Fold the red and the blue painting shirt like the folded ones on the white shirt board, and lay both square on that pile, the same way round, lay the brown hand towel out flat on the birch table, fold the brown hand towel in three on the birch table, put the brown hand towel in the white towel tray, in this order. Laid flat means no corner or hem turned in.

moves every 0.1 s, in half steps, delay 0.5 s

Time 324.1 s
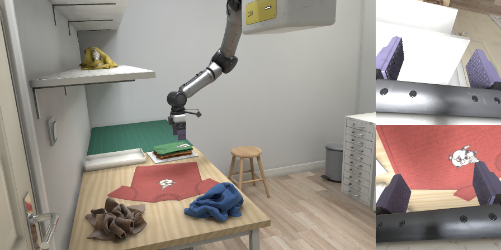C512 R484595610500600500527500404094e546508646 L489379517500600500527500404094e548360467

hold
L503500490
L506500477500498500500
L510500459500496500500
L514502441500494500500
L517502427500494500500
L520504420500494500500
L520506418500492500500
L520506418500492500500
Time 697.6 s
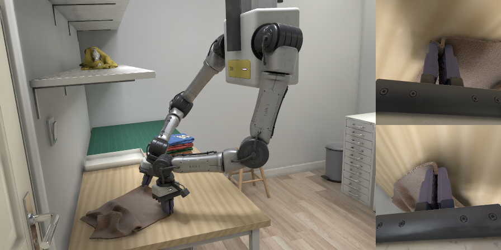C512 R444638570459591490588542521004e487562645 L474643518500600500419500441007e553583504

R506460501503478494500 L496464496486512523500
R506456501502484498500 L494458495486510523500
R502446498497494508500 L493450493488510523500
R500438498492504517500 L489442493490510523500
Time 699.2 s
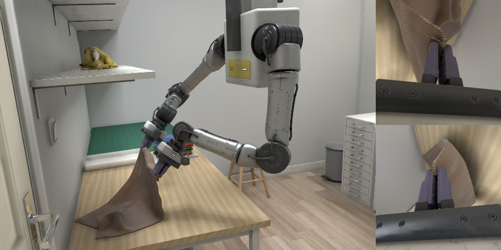C512 R446593569438575477570566527004e482550661 L466602512438575476430434473006e566584489

R479428490489504527500e487488493 L475430490491504527500
R479430492491502529500 L473432489491502529500
R477434494491502529500 L471434491491502529500
R477438492491502529500 L475436492491502527500
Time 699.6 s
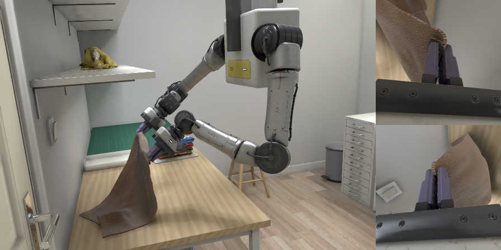C512 R442575567423560476556580519004e481549660 L461584510423559475444419481006e564583485

R477442490491500527500 L475442490492500525500
R477450492494500523500 L477450492494500523500
R482464496496502520500 L482464496494502520500
R488476497497502514500 L488474497495502514500
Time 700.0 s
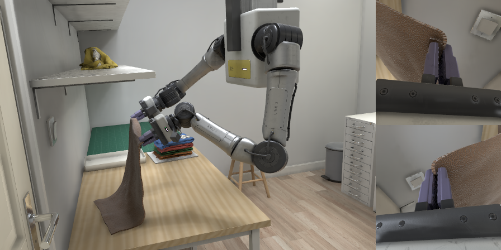C512 R438559566412540475538592512004e478546659 L455569508412540474462408489006e561581482

R494488497497500508500 L494486497497500508500
hold
hold
R500500500 L500502500
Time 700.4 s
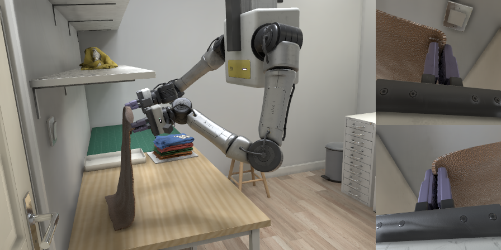C512 R433546564406520474520598506004e476545657 L449556506406520473480402494006e557580481

hold
hold
hold
hold
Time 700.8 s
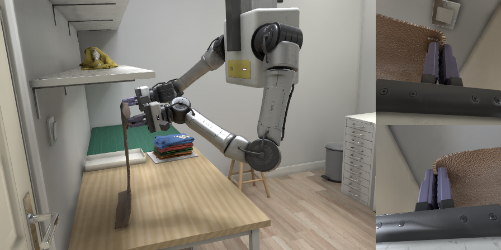C512 R431543563404514474513599504004e476545657 L448552505405513473487401497006e556579480

hold
hold
hold
hold
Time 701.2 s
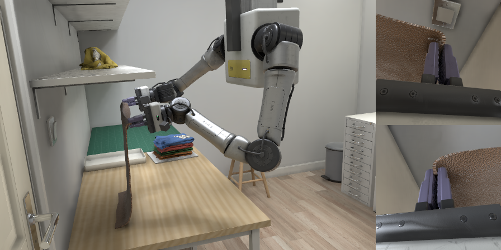C512 R431543563404514474513599504004e476545657 L448553505405513473487401497006e556579480

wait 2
R506512503500500498500e500498502 L504510500502500498500
R514524505500500496500 L512524503502500496500
R523536508501500494500 L520538506503500492500
R531548509501500492500 L525546507503502490500
R537556510503500490500 L529552507503502490500
R543560510503500490500 L533556509503500490500
R545562512503500490500 L537558512503500488500
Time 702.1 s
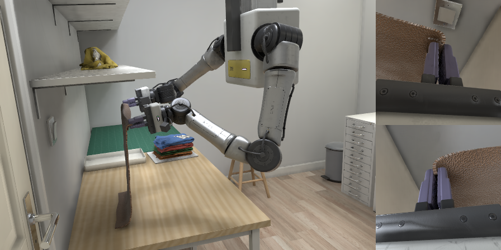C512 R432545564405515474514599504004e476545657 L448554505405515473486401496006e557580480

R545562514503500488500e525518510 L541556512503500488500
R547560513503500488500e523516510 L541554510503500488500
R547558513503500488500 L541554512503500488500
R547558513503500488500 L543554512503500490500
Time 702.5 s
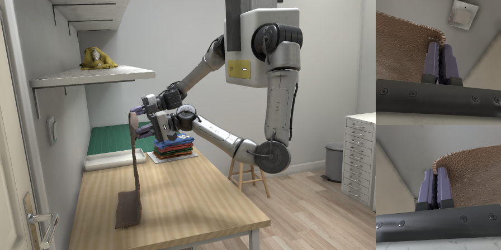C512 R439556566406522474521598506004e480549659 L454565507406522474479402494006e564581481

R549558515503500488500 L545552512503500490500
R551558515503500488500 L545550512503500488500
R549558513503500488500 L543550512503500488500
R549558513503500488500e525516507 L543550512503500488500
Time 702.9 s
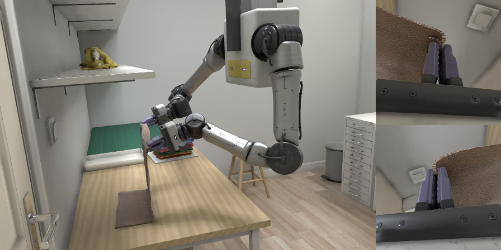C512 R449569568408530475529595508004e486553662 L463577510408531475471405492006e573582482

R551556513503500488500e523514506 L545550512503500488500
R551556515503500486500e525514507 L545550512503500488500
R551556515503500486500 L545550514503500488500
R551554515505500488500 L545548514503500488500
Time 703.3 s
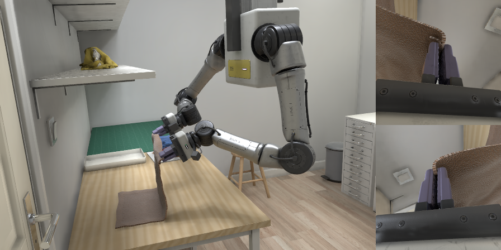C512 R460582572411538475537592510004e493558664 L473588512411539476463408490006e583583484

R553554515503500488500 L547548513503500488500
R555554513503500486500 L547548511503500488500
R555554513503500486500 L549548513503500488500
R553552515503500488500e524512502 L549546515503500488500
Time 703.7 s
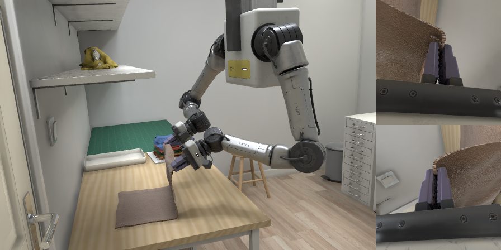C512 R472594575415547476545588512004e498562665 L483600515415547477455412488006e592582485

R555552515503500488500e524510502 L549546515503500486500
R555552515503500486500e526510501 L549546515503500486500
R557552516506500484500 L551546513503500486500
R557554516506500484500 L551546513506500484500
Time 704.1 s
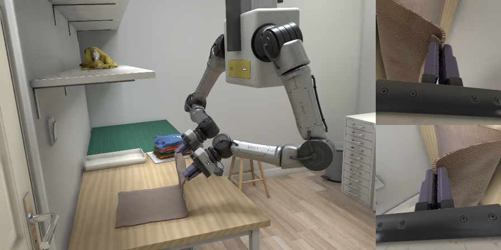C512 R483606578419555478553584514004e506565667 L493610518419555478447416486006e600581486

R557554516504500484500 L553544515506500484500
R559552516504500482500 L555542515504500484500
R561548518506500482500 L555542515504500482500
R559544516506500480500e520508500 L555540517506500480500
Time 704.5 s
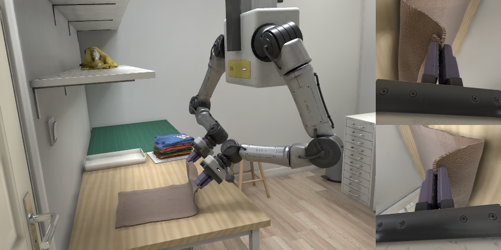C512 R495618581425563479561578516004e511568667 L504620521425563480439422484006e607579488

R557540516506500480500e516506500 L555536517506500480500
R555532515506500478500e514504501 L555530515506500478500
R551526515506500477500 L551524513506500478500
R539518512506500480500 L539518510506500482500
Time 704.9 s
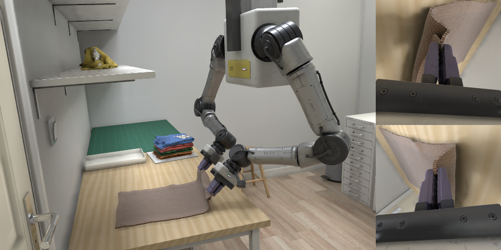C512 R508630585433572481570569519004e518570668 L516630524433572482430431481006e613577489

R527512509503500486500 L527512507503500486500
R514506503 L514506505
hold
hold
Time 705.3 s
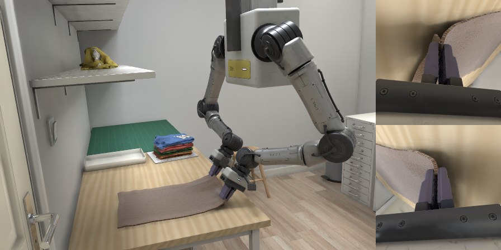C512 R521638588445582485579557521004e522572668 L528638528445582485421443478006e617576489

hold
hold
L500500500501500494500
L502500500503500490500
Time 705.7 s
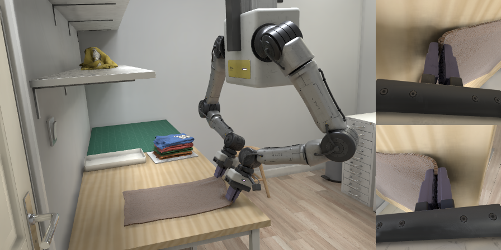C512 R526640589452587486584550522004e524572668 L533640529452587487416450477006e619575489

R500500502 L500498500505500486500
L502498498504500482500
R502500500 L502498500504500480500
R502500500502500498500 L500500500506500477500
L500500500507500475500
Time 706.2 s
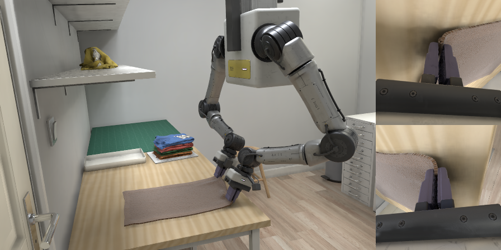C512 R526640589452587486584550522004e524572668 L533640529454588487415452477006e618575489

L498500500506498477500
R500502500500498500500 L498500500506498477500
L500502500506500477495
R500502500500500498500 L496504498506500478500
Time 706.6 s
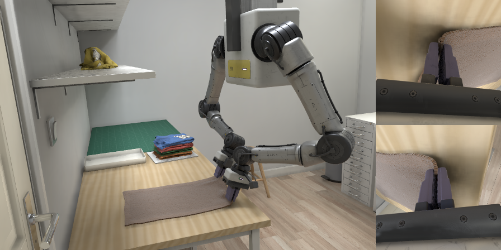C512 R526640589452587487584550523004e524572668 L534639529466594491410465475006e615576488

R500502500500500496500 L494508497506500480500
R500502500502500496500 L494510497506500482500
R500500502502500496500 L494512499504500484500
R500500502 L494512499503500486500
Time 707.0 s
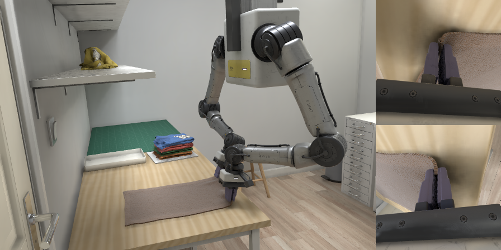C512 R526640589452587487584550524004e524572668 L533639529484599495405483473006e610579488

R500502502500500498500 L494510499503500490500
hold
R500500500
hold
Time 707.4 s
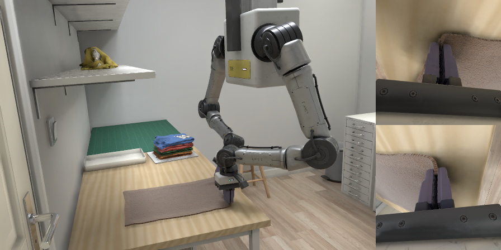C512 R526641589454588488585548524004e524572668 L532641528498600500404498473004e604581489

hold
hold
R500500500500500500510 L500506500498500500510
R500498500500500500505 L500506500498500500505
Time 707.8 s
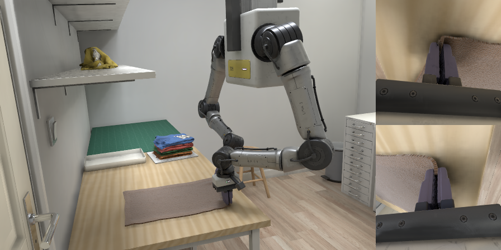C512 R526641589455588488585547524004e524572668 L531641528504600502404504473004e600582489

R502496502500500500512 L502506498500500502512
R502496502
R502496500500500500518 L502500500500500500510
R502496500
R502496500500500500508 L500500500498500500514
R502496500 L502500500
R502496500500500500508 L502500500500500500509
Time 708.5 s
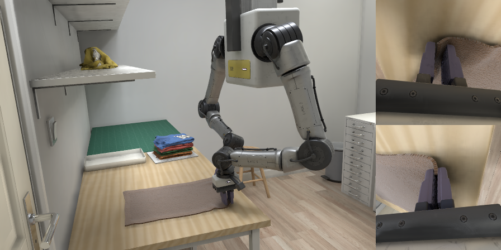C512 R526640589455588487585547524006e524572668 L531642528504600501404504473014e600582489

hold
R502498500
hold
L502500500
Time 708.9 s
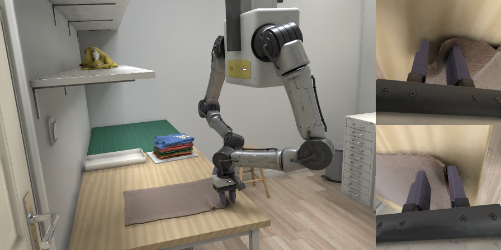C512 R527640590455588488585547524032e524572669 L532642528504600501404504473031e601582489

hold
hold
R508488503500500496500 L502490500500500502500
R516476504503500492503 L502476502500500504500
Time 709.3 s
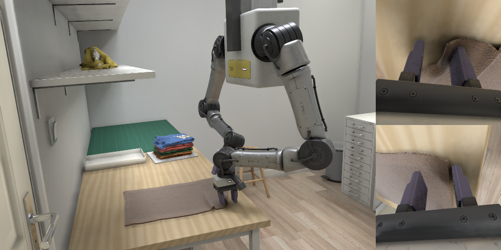C512 R527639590455588488585547524040e524571669 L532642528504600501404504473040e601582489

R516464504503500488500 L502460502500500504500
R510454503504500484500e483490508 L498448500497500506500
R490446499506500482500 L490440497
R471442493506500482500 L485436492
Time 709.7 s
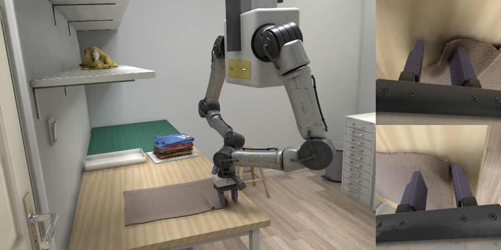C512 R527639590455588488585547524040e524571669 L532642528504600501404504473041e601582489

R455444490506500480500 L477434488
R447448489506500480500 L471438485
R443454488504500482500 L467448487
R441460486504500482500 L465456487
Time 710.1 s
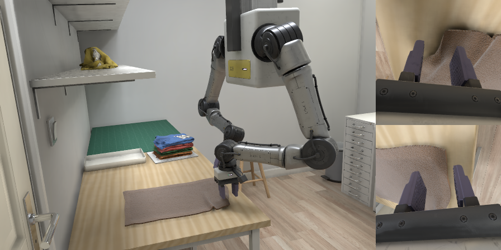C512 R530631590463592489589539525043e523570671 L533634529500600500404500473040e603581488

R441466486506500484500 L465466487
R441472484503500488500 L463472486
R441476484503500490500 L459474486
R437478486503502490500 L453476483
